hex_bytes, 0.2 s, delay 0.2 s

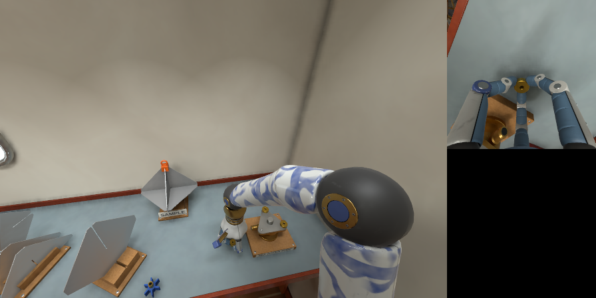R 36 642 352, 0 100 0, -35 0 94, 19, tips 0 -17 146, 15 8 146, -15 9 145. Base. Camera 669, 0 54 84, 100 0 0

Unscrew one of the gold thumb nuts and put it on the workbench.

8037FE81D800800800F94800800800800800800800800800800800800
